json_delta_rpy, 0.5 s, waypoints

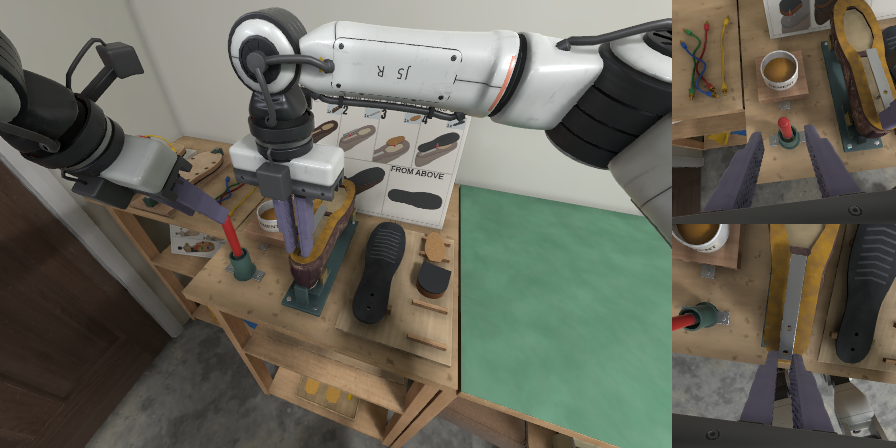R 438 22 976, 0 0 -100, -41 -91 0, 15. L 485 166 1019, 46 -20 -87, -41 -91 -1, 48. Base. Head -6 43. Camera 153 -8 1283, 73 -7 -68, -10 -100 0

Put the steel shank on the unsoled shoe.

{"right": {"position": {"x": 0.7, "y": 0.1, "z": -17.0}, "grip": 0.07}, "left": {"rotation": {"roll": -0.2, "pitch": 0.0, "yaw": 0.0}}}
